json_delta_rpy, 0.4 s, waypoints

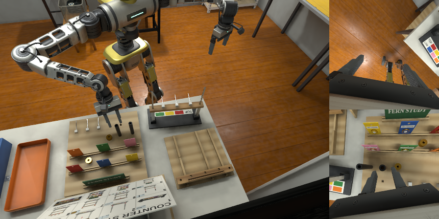R 394 -378 122, 41 -11 -91, -26 -97 0, 40. L 444 278 253, 0 0 -100, 0 -100 0, 110. Base. Camera 872 -522 898, -40 40 -83, 67 74 3

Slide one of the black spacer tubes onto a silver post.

{"right": {"position": {"x": 17.2, "y": -2.9, "z": -34.7}}, "base": {"forward": 0.1, "left": 0.0, "turn_left": 0.0}}
